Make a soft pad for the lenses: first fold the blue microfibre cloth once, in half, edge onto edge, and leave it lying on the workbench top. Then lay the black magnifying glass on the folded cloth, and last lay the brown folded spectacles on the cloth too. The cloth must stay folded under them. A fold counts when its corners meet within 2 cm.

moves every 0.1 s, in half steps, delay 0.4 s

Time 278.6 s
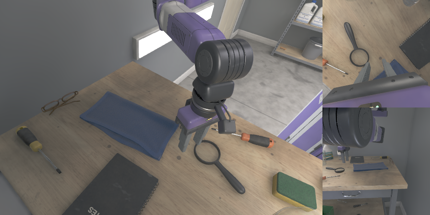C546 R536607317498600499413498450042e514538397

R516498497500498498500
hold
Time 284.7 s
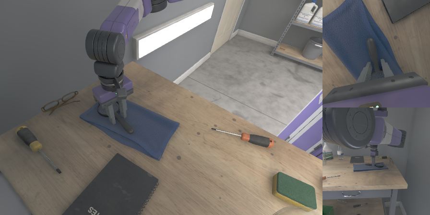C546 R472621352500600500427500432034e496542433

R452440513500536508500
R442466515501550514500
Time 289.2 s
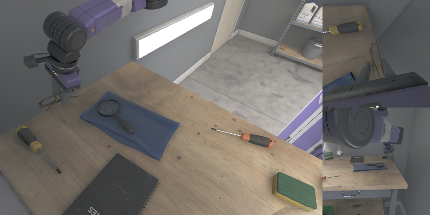C546 R419610365462592505429468562040e496537429

hold
R524496497500486500500e491510526
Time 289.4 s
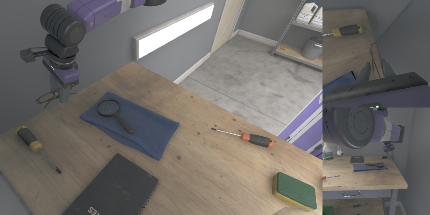C546 R419609365462593505429468562040e496536430

R551496491500470500500
R577494489500454500500
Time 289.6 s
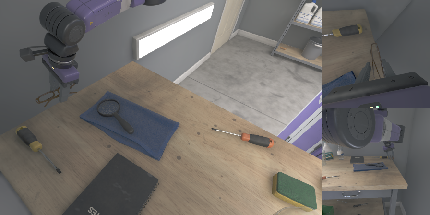C546 R419609365463593505429468562040e496536430

R599494486500440500500
R611496484500432500500
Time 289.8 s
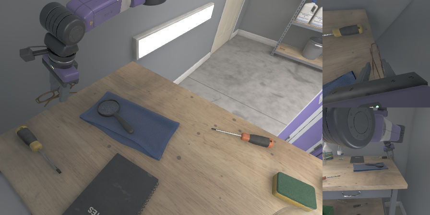C546 R423609364462592502424468557040e495536432

R617498481500428498500
R620496480502426498500
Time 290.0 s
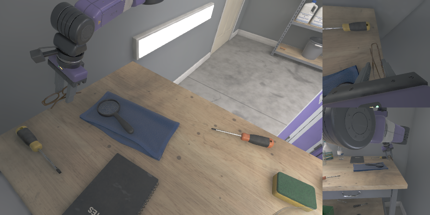C546 R429608363462592497418467546040e493537441

R623496481502426498500
R620496480500426498500
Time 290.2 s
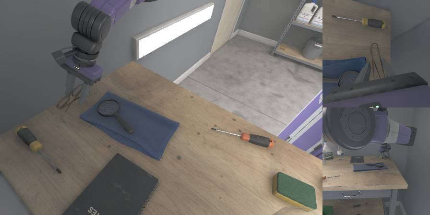C546 R440608361463592488409466524040e492538450

R620496480500426498500
R620496480500424498500
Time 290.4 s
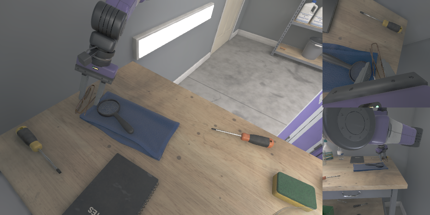C546 R456608358469592477406467492040e491538456

R619496480500426498500e501506504
R611504482500434500500
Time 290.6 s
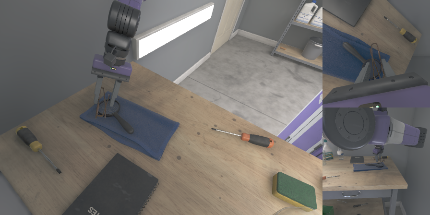C546 R466608356475592471410467473040e491538460

R599514484500444500500
R565528490500462498500
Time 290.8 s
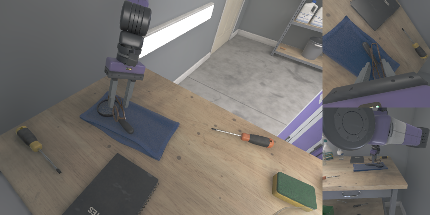C546 R482608353486592464424467443040e491538462

R534538495500480498500
R512534499500492500500
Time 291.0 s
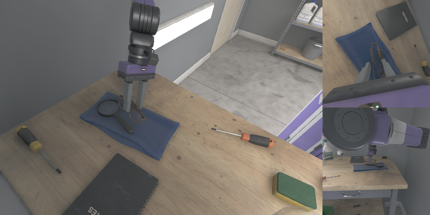C546 R493609351495592462440467427040e491539462

R504522501500496500516
hold
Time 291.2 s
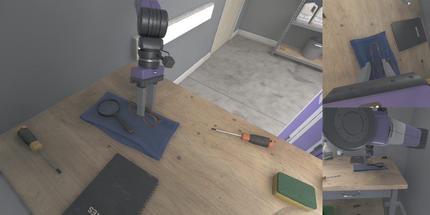C546 R499613350500592462449467421040e492541460

R500500502
hold
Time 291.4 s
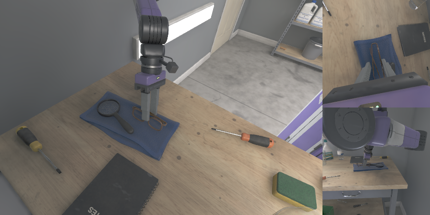C546 R500616350501592462451467419040e492543460

hold
hold
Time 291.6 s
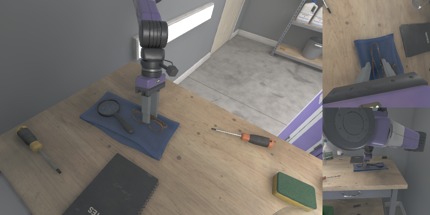C546 R500617349502592462451467419048e492544460

R503466512
R501432524
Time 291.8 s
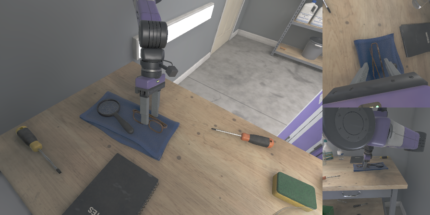C546 R500617350501592462451467419056e492544460

R499404533
R499390535500500500530
R502392528
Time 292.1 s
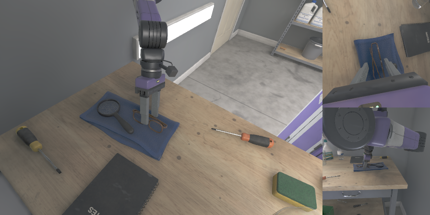C546 R500615350502592462451468419056e492543461

R503408522
R501436514
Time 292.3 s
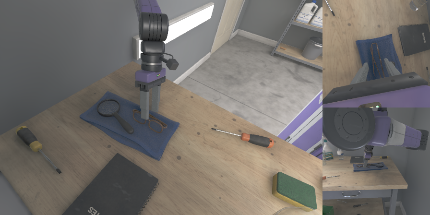C546 R499605354501592462451467419056e491537465

R502460508
R503480503
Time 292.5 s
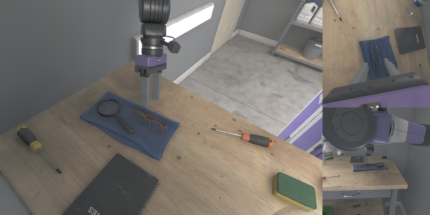C546 R499593357501592461451467419056e491530468

hold
hold
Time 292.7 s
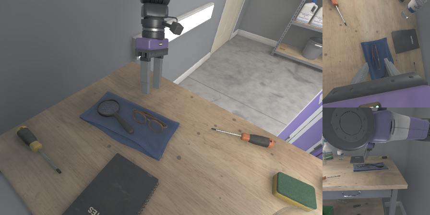C546 R499587358501592462451467419056e491525470

hold
hold
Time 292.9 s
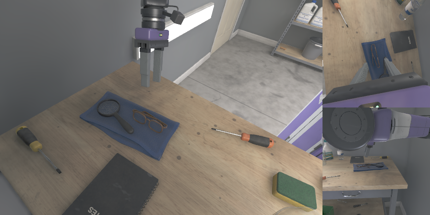C546 R499584359501592462451467419086e491524470

hold
hold
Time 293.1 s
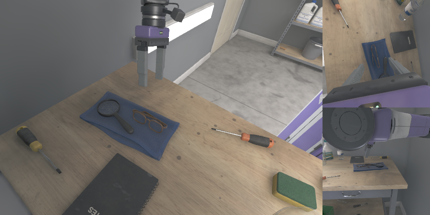C546 R499583359501592462451467419086e491524470

hold
hold
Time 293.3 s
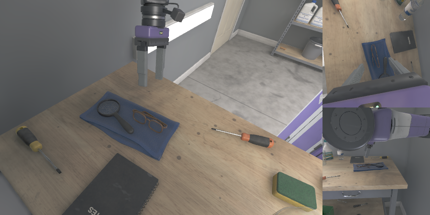C546 R499584359501592462451467419086e491524470

hold
hold
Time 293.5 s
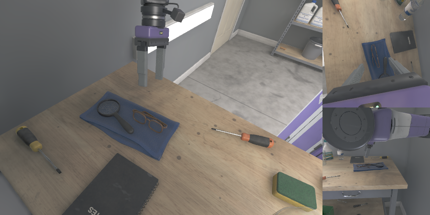C546 R499584359501592462451467419086e491524470

hold
hold
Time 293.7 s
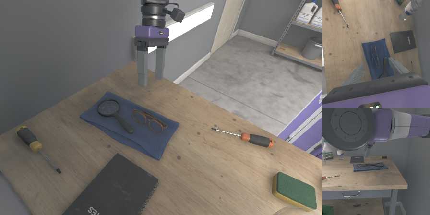C546 R499584359501592462451467419086e491524470

done
